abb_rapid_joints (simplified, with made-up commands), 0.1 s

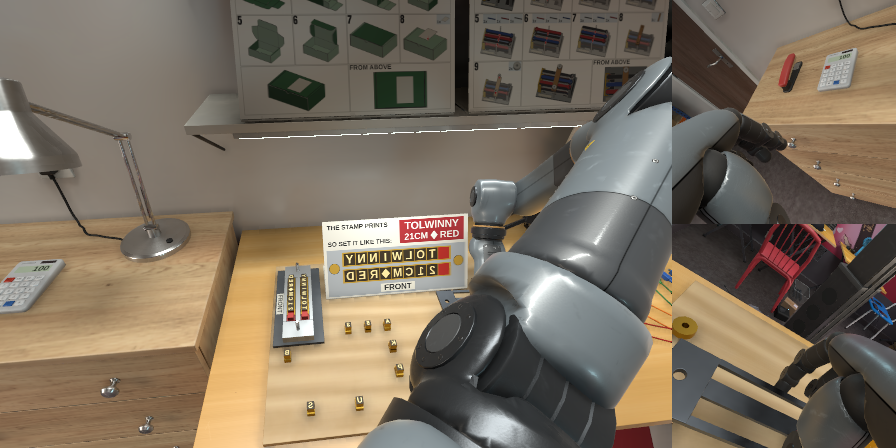R joints 33 123 -104 85 -34 78 -4, 125 -602 958, 0 -1 -100, -53 85 -1, 34, tips 15 11 124, 26 78 125, 6 44 64, -13 42 57. L joints 42 56 -21 124 51 -99 50, 569 208 1182, 0 0 -100, -100 0 0, 96, tips 17 13 122, 29 -106 123, 6 -107 125, -18 -107 121. Torso joints 725. Base. Head -51 38. Camera 105 -68 1493, 50 -61 -61, -78 -63 0
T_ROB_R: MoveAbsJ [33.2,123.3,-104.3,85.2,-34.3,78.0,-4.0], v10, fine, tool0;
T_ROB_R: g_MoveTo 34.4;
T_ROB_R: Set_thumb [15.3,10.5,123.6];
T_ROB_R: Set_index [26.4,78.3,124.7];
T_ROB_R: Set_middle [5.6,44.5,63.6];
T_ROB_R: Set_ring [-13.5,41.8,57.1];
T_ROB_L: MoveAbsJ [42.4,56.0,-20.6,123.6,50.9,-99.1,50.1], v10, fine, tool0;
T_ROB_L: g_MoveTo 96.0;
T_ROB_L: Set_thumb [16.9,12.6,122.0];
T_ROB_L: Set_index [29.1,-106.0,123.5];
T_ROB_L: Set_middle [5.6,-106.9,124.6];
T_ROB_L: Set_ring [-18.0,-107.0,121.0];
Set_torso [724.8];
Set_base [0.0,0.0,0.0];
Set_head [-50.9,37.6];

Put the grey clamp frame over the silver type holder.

T_ROB_R: MoveAbsJ [34.1,130.9,-101.7,94.3,-31.9,78.5,5.7], v400, fine, tool0;
T_ROB_R: g_MoveTo 18.9;
T_ROB_R: Set_thumb [18.3,29.6,121.5];
T_ROB_R: Set_index [25.5,59.1,120.8];
T_ROB_R: Set_middle [5.6,44.6,63.3];
T_ROB_R: Set_ring [-13.3,41.9,56.9];
T_ROB_L: MoveAbsJ [42.1,56.2,-20.3,123.6,51.0,-99.0,50.0], v20, fine, tool0;
Set_head [-50.7,37.6];
